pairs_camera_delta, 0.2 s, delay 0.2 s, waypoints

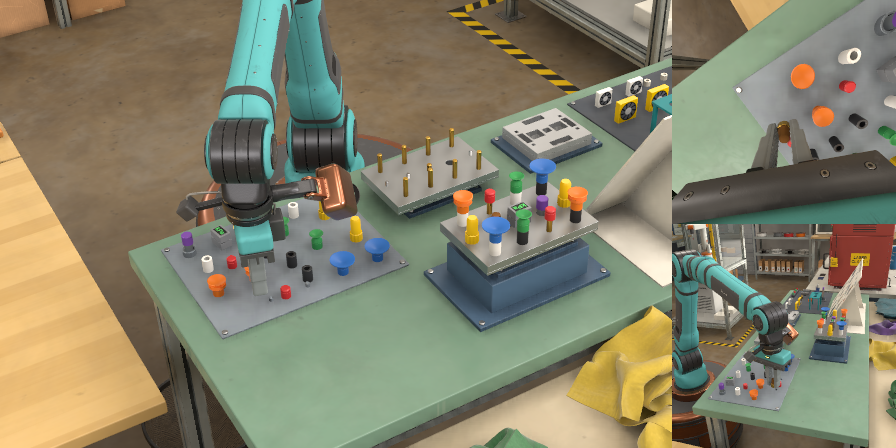R -112 82 1614, 6 80 60, -19 -58 79, 17. Camera 1068, -6 -80 -60

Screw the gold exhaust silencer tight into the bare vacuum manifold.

position x=+64 y=-80 z=+34 rotation rx=+0.0 ry=+0.1 rz=+0.2 grip=-7
